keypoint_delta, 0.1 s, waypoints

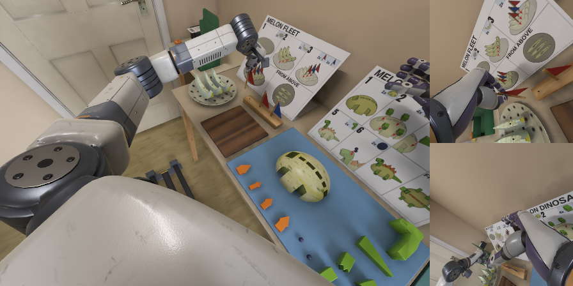R 409 209 323, -65 4 76, 76 -3 65, 96, tips 15 -12 123, 21 106 124, 4 106 125, -13 107 122, -28 104 102. L 146 390 641, -14 94 32, -80 8 -59, 0, tips 15 -39 124, 16 -55 125, 6 -44 72, -10 -40 64, -22 -40 57. Base. Camera 559, 0 83 56, 100 0 0

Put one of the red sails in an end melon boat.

R500500500 L431480551498500498498500498t500498499i500502499m500500500r500500500l500500500 B500500500
